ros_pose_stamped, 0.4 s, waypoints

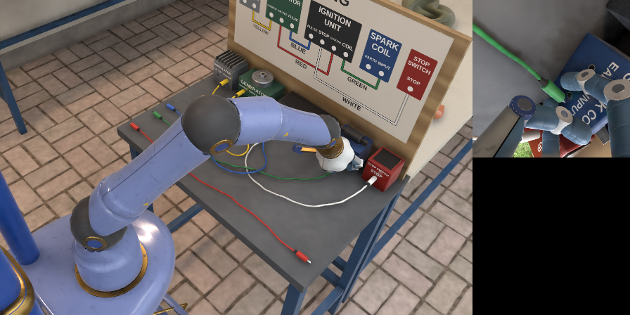R 642 -211 27, 55 -3 -83, 83 -3 55, 31, tips 0 29 103, 18 10 144, -18 10 145. Base. Camera -163 -535 910, 52 44 -73, 69 -72 5
pose: {position: {x: 0.6418, y: -0.2109, z: 0.0272}, orientation: {x: 0.690, y: 0.664, z: 0.196, w: 0.210}}
gripper: {position: 0.0306}
thumb: {thumb_x: 0.0000, thumb_y: 0.0288, thumb_z: 0.1028}
index: {index_x: 0.0179, index_y: 0.0098, index_z: 0.1439}
middle: {middle_x: -0.0183, middle_y: 0.0097, middle_z: 0.1451}
base: {forward: 0.0000, left: 0.0000, turn_left: 0.000}

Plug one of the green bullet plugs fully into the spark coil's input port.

pose: {position: {x: 0.6401, y: -0.2119, z: 0.0379}, orientation: {x: 0.690, y: 0.664, z: 0.196, w: 0.210}}
gripper: {position: 0.0183}
thumb: {thumb_x: 0.0000, thumb_y: -0.0001, thumb_z: 0.1256}
index: {index_x: 0.0199, index_y: 0.0118, index_z: 0.1339}
middle: {middle_x: -0.0192, middle_y: 0.0107, middle_z: 0.1330}
base: {forward: 0.0001, left: 0.0000, turn_left: 0.000}
